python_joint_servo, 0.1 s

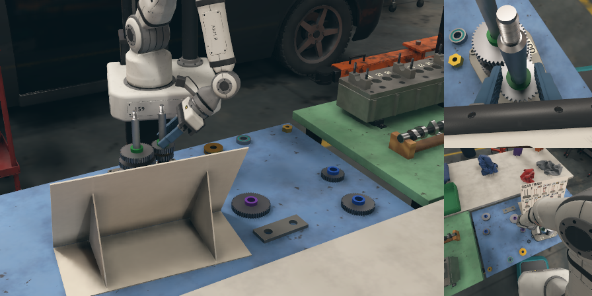R joints -23 34 125 -50 60 -22, 440 0 133, -4 -74 -67, -100 6 0, 42. Torso joints 493. Base. Camera 1887 -135 902, -86 18 -48, 19 98 2
arm.servo_j([-0.403, 0.594, 2.179, -0.881, 1.044, -0.382])
arm.gripper.move(0.042)
torso.move(0.493)
base.move(0.000, 0.000, 0.000)

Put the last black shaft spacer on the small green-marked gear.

arm.servo_j([-0.409, 0.591, 2.176, -0.872, 1.050, -0.386])
